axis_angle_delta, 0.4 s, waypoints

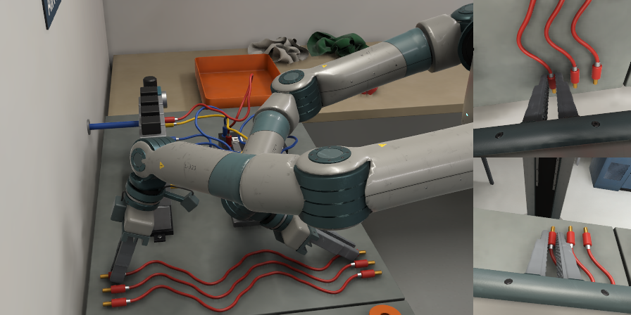R 393 111 857, -81 -11 -57, -13 99 0, 14. L 846 171 855, 34 4 -94, -13 99 0, 13. Base. Camera 628 1043 1583, -1 -88 -48, -100 1 0

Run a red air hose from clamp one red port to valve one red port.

right position: 0.0 -0.1 0.7; rotation: -0.37 -0.92 0.12 0.1; gripper: 0.0
left position: 0.0 -0.1 -0.1; rotation: -0.04 0.80 0.60 0.1; gripper: 0.0
base: 0.0 0.0 0.0
